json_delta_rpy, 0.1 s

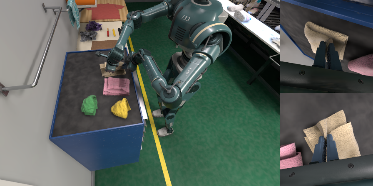R 550 16 1006, 33 -45 -83, -17 -89 42, 5. L 441 15 1008, 52 -45 -73, 25 89 -37, 7. Base. Camera 494 732 1639, -15 -60 -79, -98 18 4

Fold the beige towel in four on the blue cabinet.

{"right": {"position": {"x": 0.4, "y": 0.6, "z": -0.6}, "grip": 0.00}, "left": {"position": {"x": 0.1, "y": -0.3, "z": -0.5}, "grip": 0.05}}
